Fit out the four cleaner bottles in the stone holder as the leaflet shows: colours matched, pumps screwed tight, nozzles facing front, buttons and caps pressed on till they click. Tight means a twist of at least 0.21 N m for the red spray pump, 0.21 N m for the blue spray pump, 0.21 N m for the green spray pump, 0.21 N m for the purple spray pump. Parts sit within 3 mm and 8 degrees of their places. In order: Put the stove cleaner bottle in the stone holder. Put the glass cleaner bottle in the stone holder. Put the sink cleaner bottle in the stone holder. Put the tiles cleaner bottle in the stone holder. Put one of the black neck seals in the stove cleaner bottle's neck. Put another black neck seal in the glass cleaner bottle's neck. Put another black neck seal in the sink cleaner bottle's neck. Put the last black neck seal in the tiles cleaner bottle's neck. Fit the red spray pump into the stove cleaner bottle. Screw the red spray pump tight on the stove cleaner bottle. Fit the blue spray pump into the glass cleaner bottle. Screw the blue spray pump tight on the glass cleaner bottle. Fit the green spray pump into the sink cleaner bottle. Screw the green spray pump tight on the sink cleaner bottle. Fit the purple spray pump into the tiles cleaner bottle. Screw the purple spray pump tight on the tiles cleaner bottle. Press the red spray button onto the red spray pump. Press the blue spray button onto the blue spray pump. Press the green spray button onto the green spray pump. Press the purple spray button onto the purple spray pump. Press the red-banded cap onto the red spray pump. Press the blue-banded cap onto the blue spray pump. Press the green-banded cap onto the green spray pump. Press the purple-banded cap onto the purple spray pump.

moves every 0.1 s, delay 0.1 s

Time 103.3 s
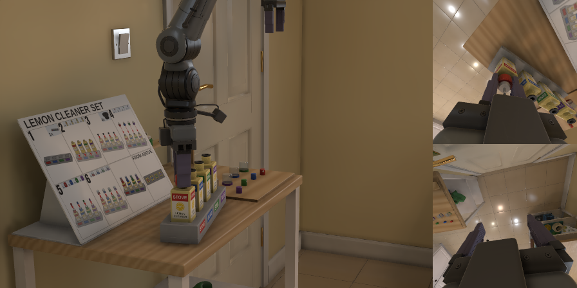C513 R550531841500600500543500590094e614429856 L478601595500600500500500600030e510463589

L500500500501553500500
L500500500501553500500
L500500500500553500500
L501500500500554500500
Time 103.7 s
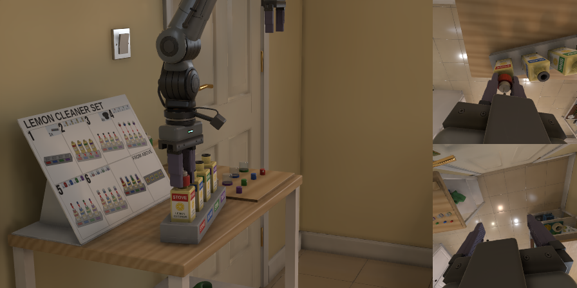C513 R550531841500600500543500590094e614429856 L478601595500600500573500569030e510463590

L501500500500554500500
L500500500500553500500
L500500500500553500500
L500500500500553500500
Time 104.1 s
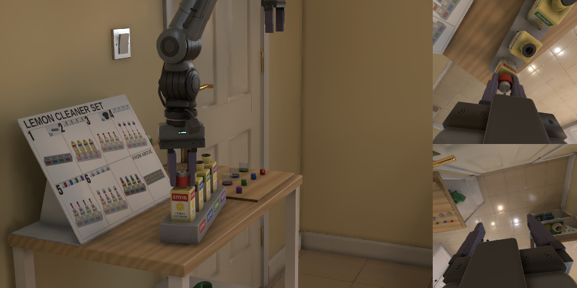C513 R550531841500600500543500590094e614429856 L478601595500600500599500484030e510463590

L500500500500554500500
L500500500500554500500
L500500500500553500500
L500500500500553500500
